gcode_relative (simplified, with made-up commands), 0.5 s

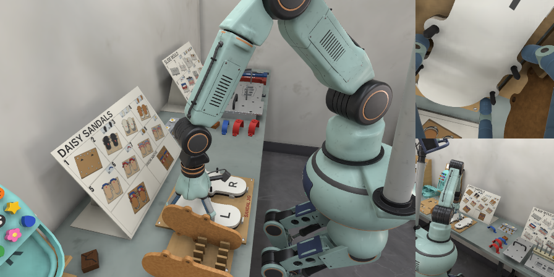R 362 264 24, 1 5 -100, 0 100 5, 108, tips 0 -76 147, 47 29 147, -47 29 147. Base. Camera 201 724 587, 21 -81 -54, -97 -24 -1

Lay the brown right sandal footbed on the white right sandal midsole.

G91 G1 X-2.7 Y2.4 Z85.0 A0.1 B-1.4 C0.0 S116.4
M100 (thumb) 0.0 -10.0 -2.9
M100 (index) 1.0 -0.2 0.0
